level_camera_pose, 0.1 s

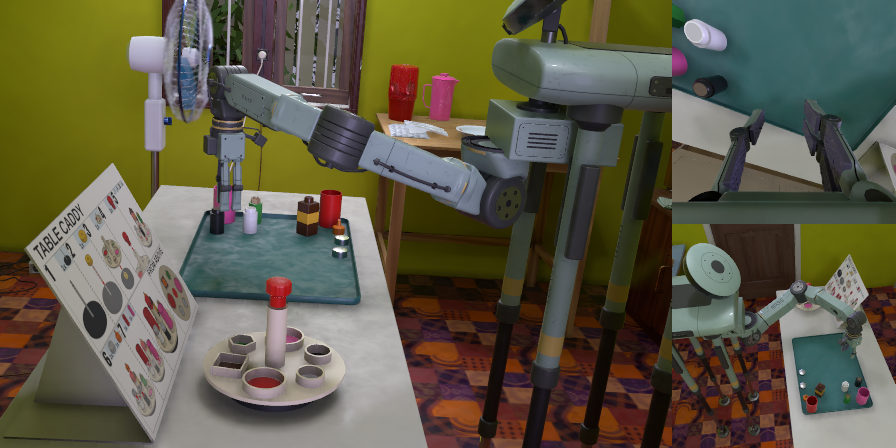R -200 472 1546, 1 100 -1, 43 -1 -90, 50. Base. Camera 1401, 2 31 95, 100 -7 0
R450618637501600499543499410050 B500500500

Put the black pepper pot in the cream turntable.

R446620650500600500543500409050
